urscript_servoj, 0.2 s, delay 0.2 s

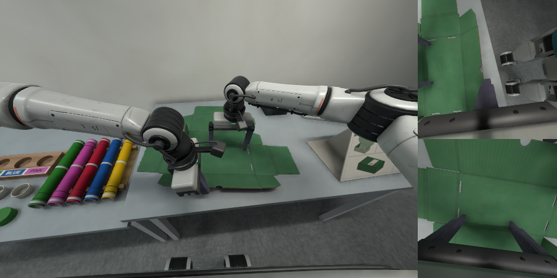R joints 87 22 -96 79 -91 83 -119, 519 -96 15, 0 0 -100, 5 100 0, 127. L joints 98 27 -103 122 -89 64 3, 323 4 51, -2 -26 -97, -100 2 2, 0. Torso joints 281. Base. Camera 146 -2 470, 68 -2 -73, -3 -100 0
servoj([1.5228, 0.3794, -1.6724, 1.3845, -1.5926, 1.4435, -2.0851]) # right
rq_move(1) # right
servoj([1.7035, 0.4692, -1.7925, 2.1284, -1.5462, 1.1127, 0.0534]) # left
rq_move(255) # left
set_torso([0.281])
set_base([0.000, 0.000, 0.0000])

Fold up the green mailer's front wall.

servoj([1.5000, 0.3738, -1.6838, 1.3692, -1.6010, 1.4229, -2.1020]) # right
rq_move(0) # right
servoj([1.7329, 0.4757, -1.7314, 1.9242, -1.4160, 1.2025, -0.1907]) # left
set_torso([0.280])
set_base([0.000, 0.000, -0.0005])
